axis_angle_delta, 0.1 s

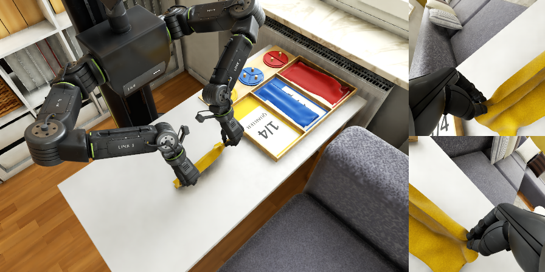R 524 -134 78, -18 -1 -98, 98 7 -18, 0, tips 12 28 105, 20 36 104, 5 39 106, -9 36 47, -18 35 43. L 514 52 78, -18 -3 -98, -98 -7 18, 0, tips 12 -27 105, 19 -38 104, 4 -39 106, -8 -36 46, -18 -35 42. Base. Camera 904 -367 926, -45 37 -81, 68 73 -5

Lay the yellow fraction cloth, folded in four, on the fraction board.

right position: 1.5 0.1 -1.1; rotation: -0.15 0.99 -0.01 3.1; thumb: 0.2 2.0 -0.8; index: -0.4 -0.7 -0.3; middle: -0.1 -1.0 -0.6; ring: 0.0 0.0 0.0; little: 0.0 -0.1 0.1
left position: 1.5 0.1 -1.2; rotation: -0.02 1.00 -0.01 3.1; thumb: 0.3 -2.2 -0.8; index: -0.2 0.8 -0.4; middle: 0.0 1.0 -0.6; ring: 0.0 0.0 0.0; little: 0.0 0.0 0.0
base: 0.0 0.0 0.0
